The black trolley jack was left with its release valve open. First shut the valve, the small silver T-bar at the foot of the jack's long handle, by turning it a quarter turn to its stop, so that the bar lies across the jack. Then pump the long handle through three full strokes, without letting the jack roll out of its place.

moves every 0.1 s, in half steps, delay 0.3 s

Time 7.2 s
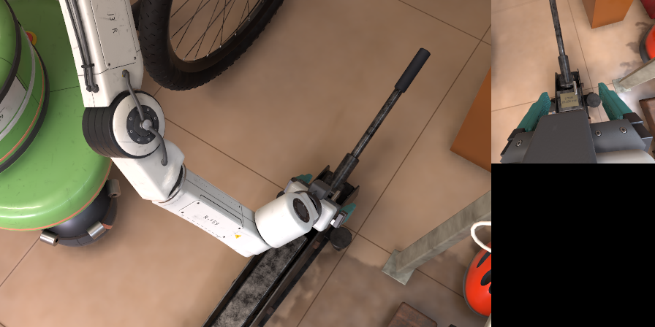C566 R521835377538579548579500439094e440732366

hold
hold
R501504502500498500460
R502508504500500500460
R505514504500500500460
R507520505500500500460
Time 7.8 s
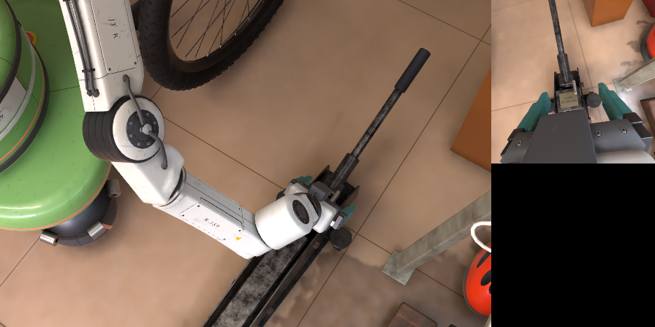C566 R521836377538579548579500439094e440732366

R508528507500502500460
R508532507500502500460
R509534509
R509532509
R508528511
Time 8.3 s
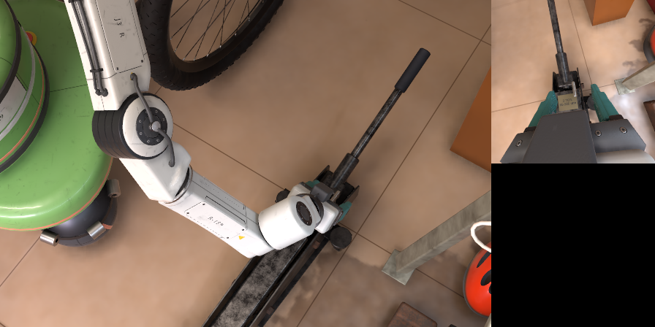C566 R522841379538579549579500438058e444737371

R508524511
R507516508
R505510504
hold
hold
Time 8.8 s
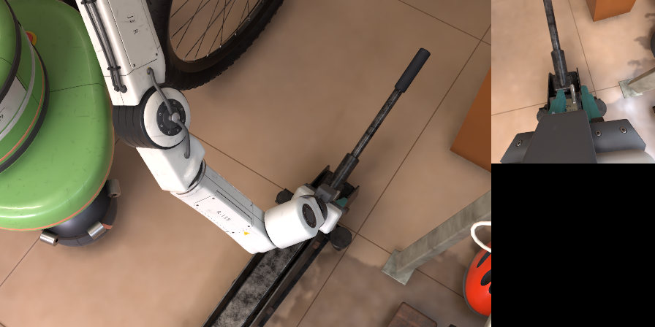C566 R524849381538579549579500439032e449743377

hold
R500500500500500500468
hold
hold
hold
hold
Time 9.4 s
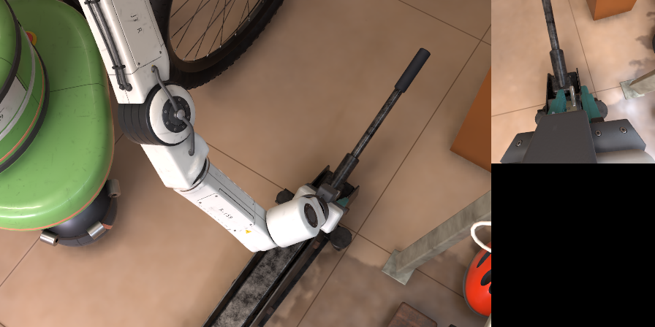C566 R525850382538579548579500438029e450744378

hold
hold
hold
hold
R500498500
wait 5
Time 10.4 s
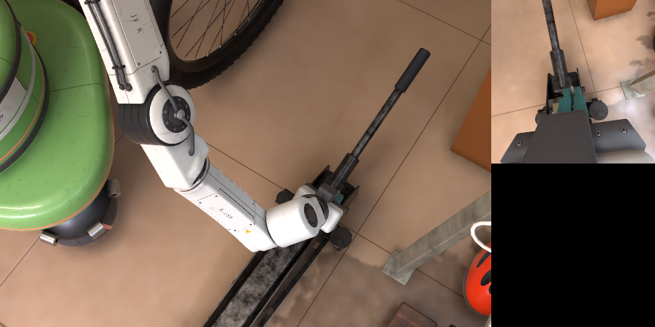C566 R525850382538579549579500438008e450744378

R500496500
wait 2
R502496499500510500500
R502496499500522500500
R502496499500536500500
R501496497500544500500
R501496497500552500500
R501496497499560498500
R500496496499564498500
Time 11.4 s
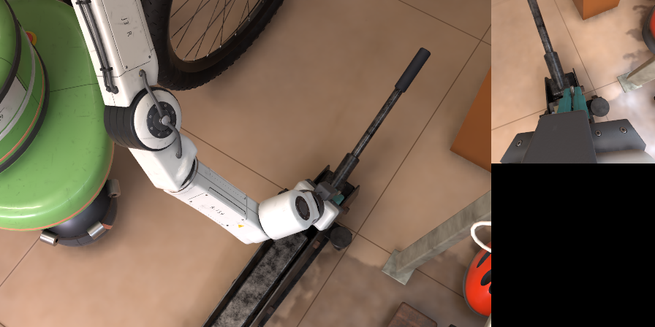C566 R525850382547579539563500422008e442743375

R500496496501566497500
R500496496501568497500
R498496496499566498500e481512510
R499496498499564498500
R499496498499562498500
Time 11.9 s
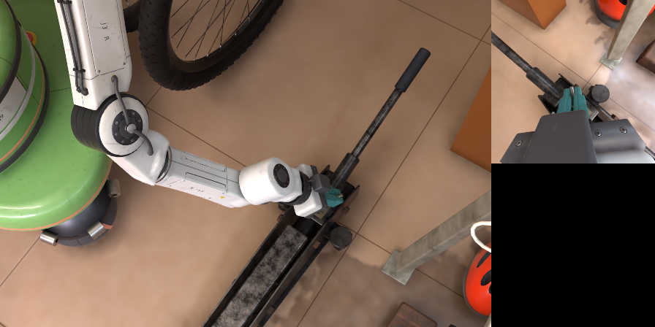C566 R525850381561579506510500401008e430745376

R499496498499558498500e496528531
R499496498499554498500
R500496500499548498500
R500498500499540498500
R500498500499532498500e504522529
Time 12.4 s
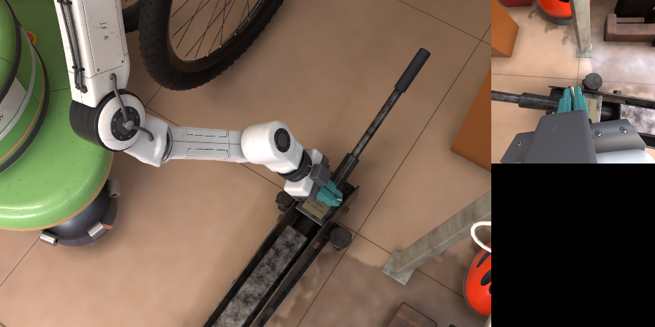C566 R525850380555579474457500410008e429750382

R500498500500526500500
R500498500500518500500
R500498500499516498500
R500498500499516498500
R500498500500514500500
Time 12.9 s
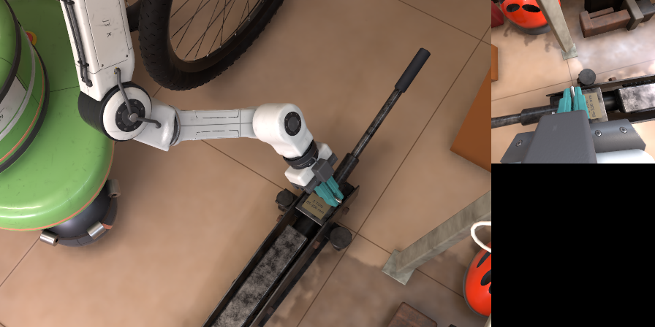C566 R525850380548579462437500422008e430755388

R500498500500512500500
hold
hold
R500498500500510500513
hold
hold
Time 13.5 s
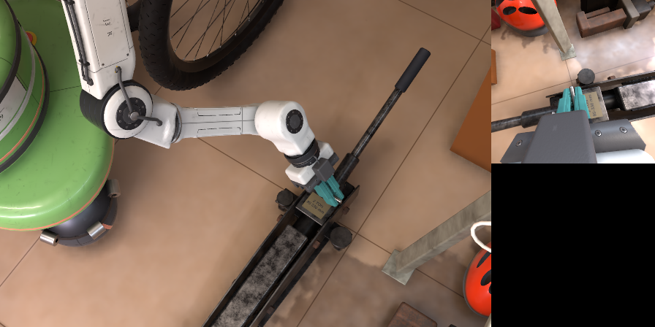C566 R525850380546579460434500425009e430756389

hold
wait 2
R498494501500504500510
R496486505
R496470509500500500500
R497452515
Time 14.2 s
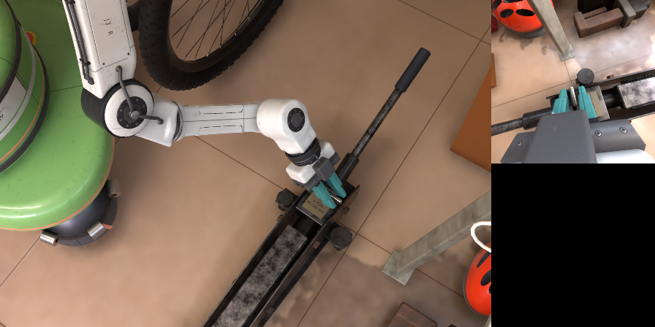C566 R525849380545579458431500427027e430757390

R503438526496488500500e486480469
R511436537487470500500e493470458
R520440546482456501500e504466457
R526448552481452499500e516468462
R530454556481450499528
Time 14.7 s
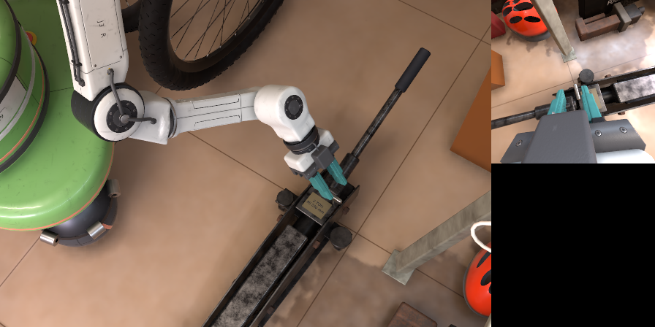C566 R525838385547578459436498423032e427752384

R534460563479450500500
R534464568480450501500
R536468571482452501500e549472478
R537470573481452499500e557472479
R537474578481450499500e560474486
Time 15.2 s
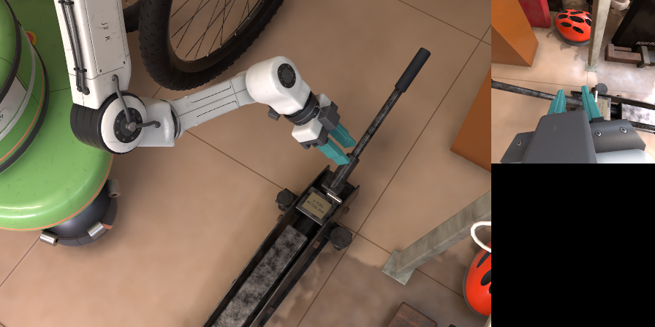C566 R532825400564571470475482405039e433745376

R538478579482450501500e554484496
R540482578482450501500e546494505
R540488578482452501500e552494508
R538494575481452499500e551496514
R537500564484456500500e544498515
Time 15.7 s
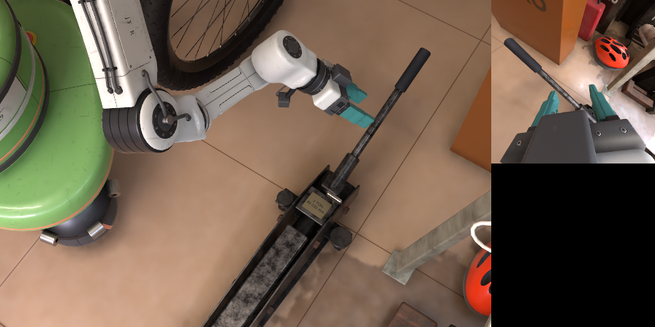C566 R542818421573568490519466408060e448740374

R532508546487464500500
R523512531489472501500
R515510515493482499500
R507506505497490499500
R503504501
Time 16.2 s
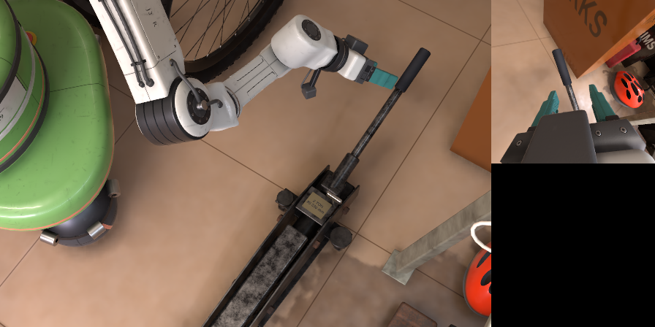C566 R551819437573568508552453428060e461738377

hold
R500500500
hold
R501502502
R503508501
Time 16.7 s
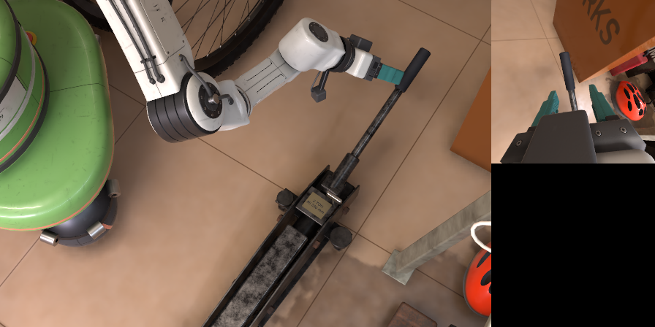C566 R553820438573568512556451433060e462738377

R508520502
R517532502
R525542505
R533548507e518528542
R538546507500500500486
R537540505
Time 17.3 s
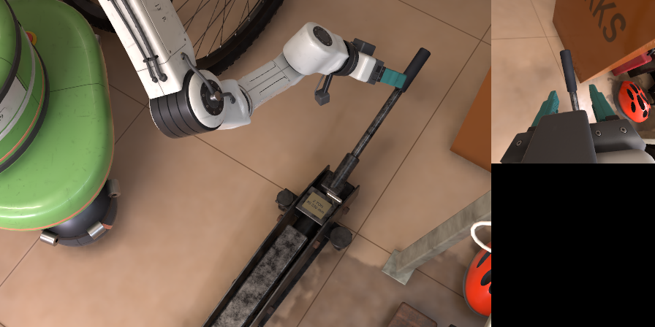C566 R556827439573568512556451433060e463743383

R530530504
R518518504
R510508501
hold
hold
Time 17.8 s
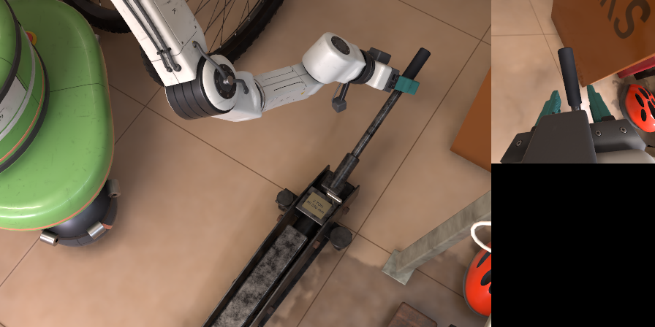C566 R565836441573568512556451433046e467749393

R500500500
R500500500500500500460
R500500500500500500460
R500498500500500500460
hold
R500500500500500500460
R500500500500500500465
hold
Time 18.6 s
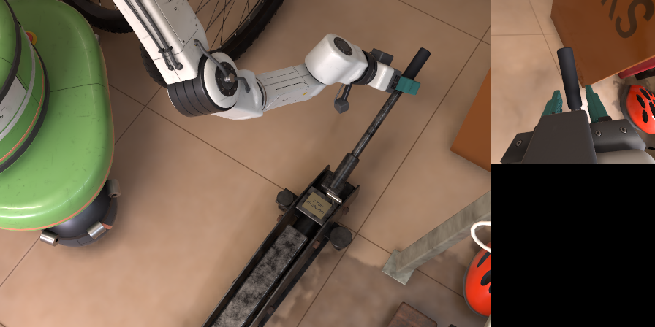C566 R565837441573568512556451433039e467749394

hold
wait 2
R502508504495500503500
R504522507492500507500
R507542510486498512500
R508558511482498517500
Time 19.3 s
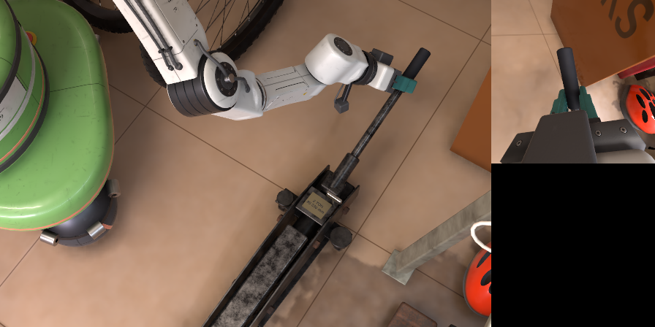C566 R565837441573568512556451433025e468749394

R507572512476498520500
R505578509475498520500
R503572505476498520500
R501560502481500515500
R498544501486500512500
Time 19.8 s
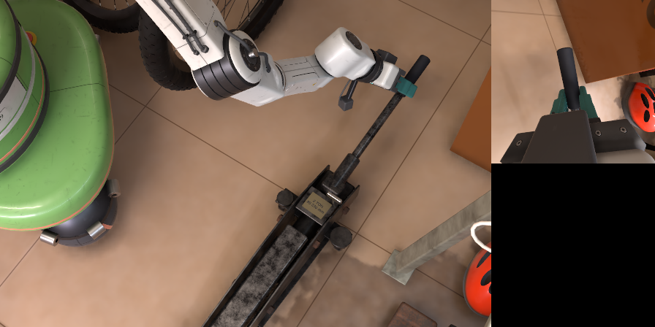C566 R567850443564577499562448441025e481749409

R498530501490500507500
R500518500494500506500
hold
hold
hold
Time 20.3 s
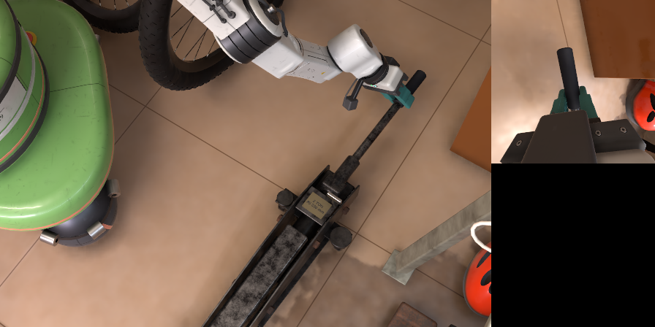C566 R567862443555583488568447449025e484751424

R498490501504498498500
R498474501511498494500
R497448499518498488500e486482415
R496426497526498481500e467480397
R492416493530498479500
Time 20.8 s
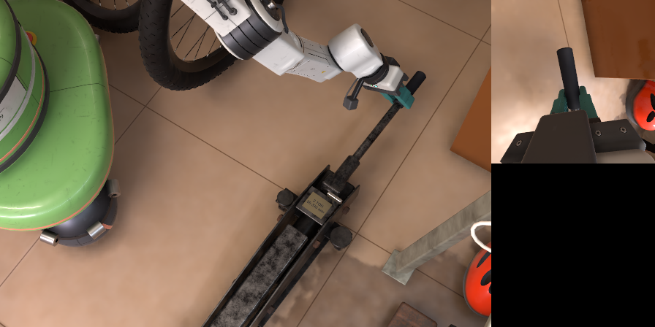C566 R567860443557582490567447448025e484751419

R490420490528498480500
R490438490524498485500
R491458491516498491500
R495478496509498495500
R497494499
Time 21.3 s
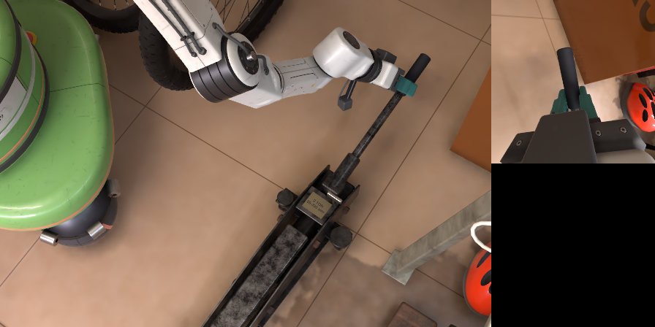C566 R566841442571570507557449436025e470749396

R501508502498498505500
R503522505493498508500
R507542508487498514500
R508560511482498517500
R506572511477498521500e567496566
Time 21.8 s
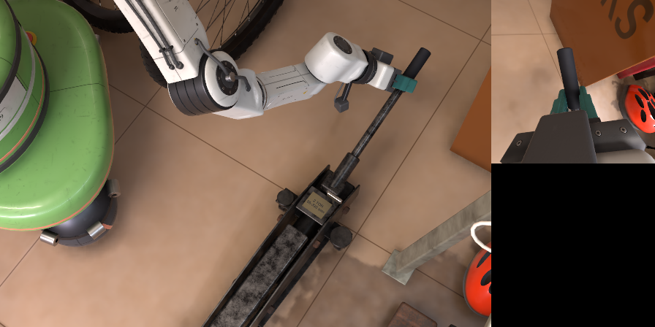C566 R565838441573568510556450434025e469749395

R505578509476498522500e561500580
R503572505478498519500e546506586
R501560502482498517500e528510582
R500542500486500512500e514512565
R500528500490500507500e508510548
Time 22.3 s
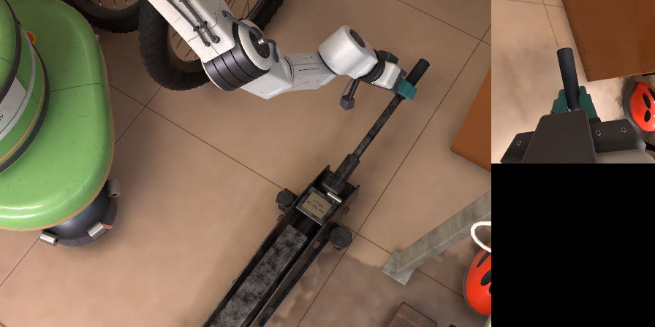C566 R567854443561579496564448444025e484749413

R500518500494500506500
R500508500
R500492500504500498500
R500474500511498494500
R497446499520498487500
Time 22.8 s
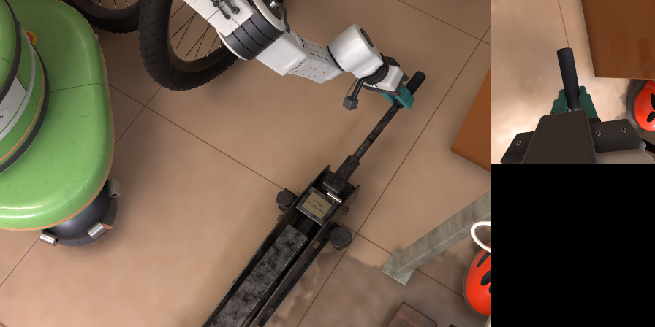C566 R567862443555583488568447449025e485751424

R495424496526498481500
R492416493530498479500
R490420490530498479500
R490438490524498485500
R493458492516498491500e464496463
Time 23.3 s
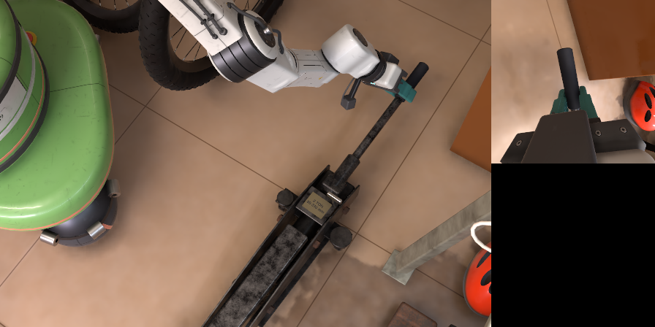C566 R567849443565576500561448441025e478748403

R495478496509498495500e483494477
Re496494488
R501506502499498503500
R503520505495498507500
R507540508486498512500
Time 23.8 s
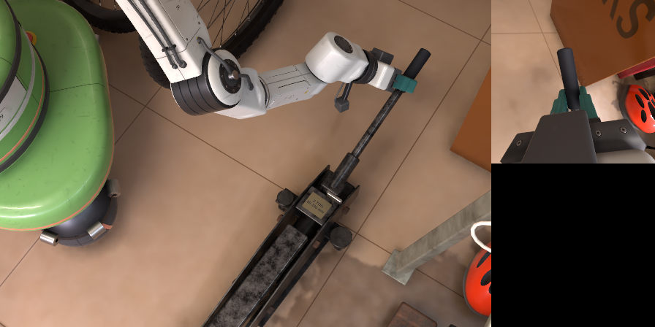C566 R565837441573567511555450433025e468748394

R508558511482498517500
R507572510477498521500
R505578509476498522500
R503572505476498520500
R501558502481500515500
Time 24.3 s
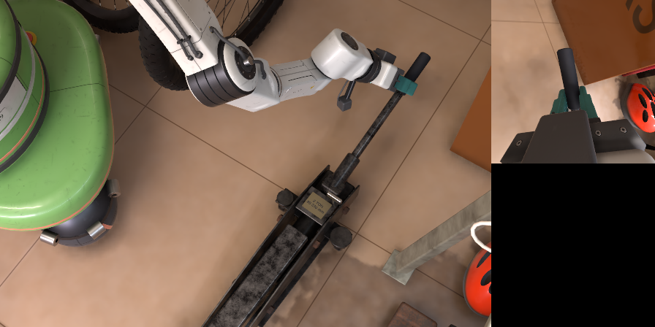C566 R567846443567575503560449439025e479748404

R500542500486500512500
R500528500490500507500
R500516500496500505500
hold
R500492500504500498500
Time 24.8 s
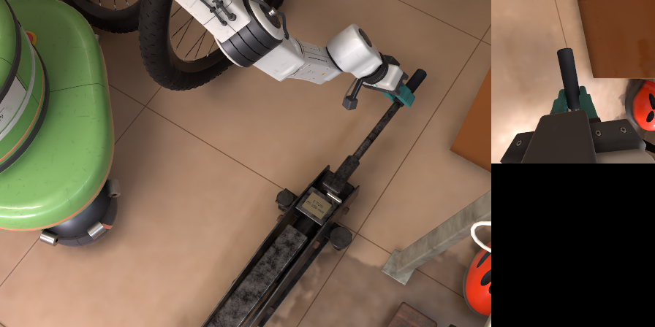C566 R567861443556582489567448448025e485751422

R500474500511498494500
R499446498520498487500e484480415
R496424497526498481500e466480395
R493416492530498479500e449486396
R490420490530498479500e437494413
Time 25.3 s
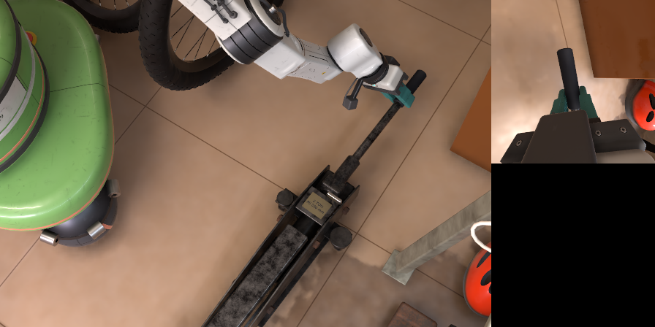C566 R567858443558581492566447446025e484749414

R490436490524498485500e444498437
R493456492515498490500e459500461
R495476496509498495500
R498488496
R500496500503498501500
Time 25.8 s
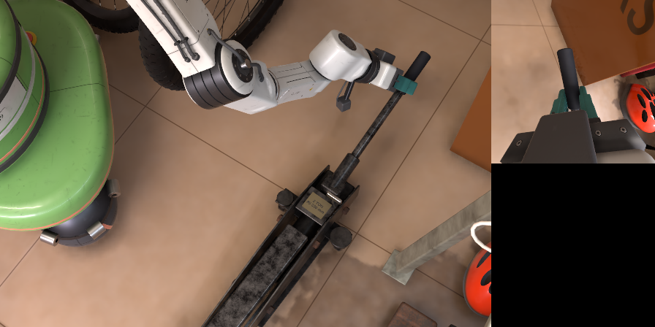C566 R566839441572569509556450434025e470748394

hold
R500500500
hold
hold
hold
R500500500501498502519
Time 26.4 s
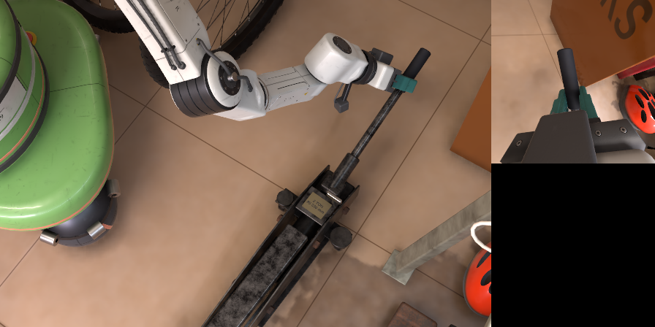C566 R565836441573567511556451433025e468748393

hold
hold
hold
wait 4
R496496500500500500516
R488490499
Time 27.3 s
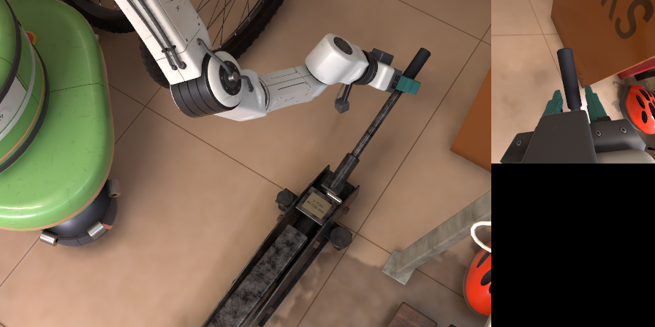C566 R565837441573568512556451433044e469748393

R478476496
R465458494
R454438491
R446422493
R452418494e469458442
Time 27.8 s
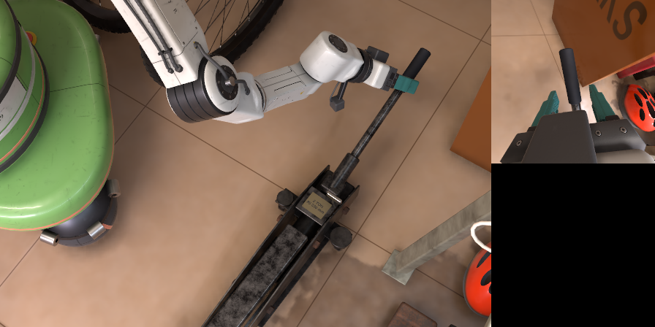C566 R560831440573567512556451433060e466745387

R463422495e459476458
R478438496e460492476
R489458497e473498487
R496478500e486500494
R498490501
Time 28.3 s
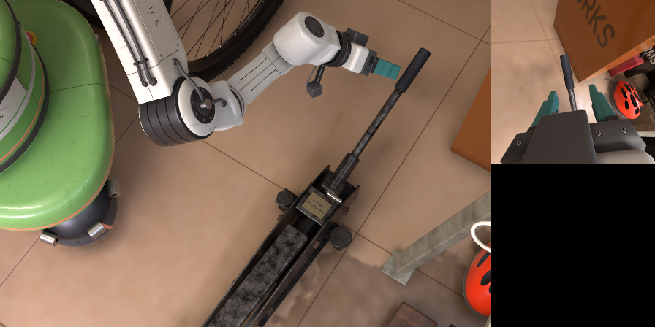C566 R549812438573568512556451433060e457736374

hold
R500500500
hold
hold
hold
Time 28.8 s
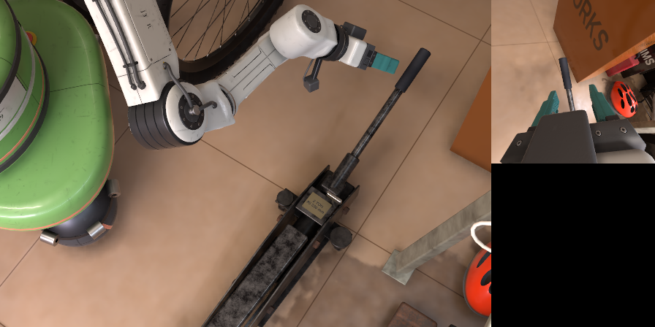C566 R549809438573568512556451433060e455736373

hold
hold
hold
R500500500
hold
